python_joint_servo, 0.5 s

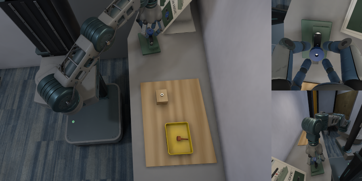R joints -37 -95 57 31 -6 92 82, -164 484 102, 0 0 -100, 56 83 0, 47, tips 0 -33 158, 33 0 158, 0 33 158, -33 0 157. Torso joints 555. Base. Camera 484 413 810, -41 -3 -91, 6 100 -6
arm.servo_j([-0.644, -1.661, 0.997, 0.545, -0.098, 1.601, 1.427])
arm.gripper.move(0.047)
arm.move_thumb(0.000, -0.033, 0.158)
arm.move_index(0.033, 0.000, 0.158)
arm.move_middle(0.000, 0.033, 0.158)
arm.move_ring(-0.033, 0.000, 0.157)
torso.move(0.555)
base.move(0.000, 0.000, 0.000)

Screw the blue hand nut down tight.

arm.servo_j([-0.649, -1.659, 0.985, 0.580, -0.097, 1.581, 0.366])
arm.move_thumb(0.000, -0.034, 0.158)
arm.move_middle(0.000, 0.034, 0.158)
arm.move_ring(-0.034, 0.000, 0.157)
torso.move(0.557)
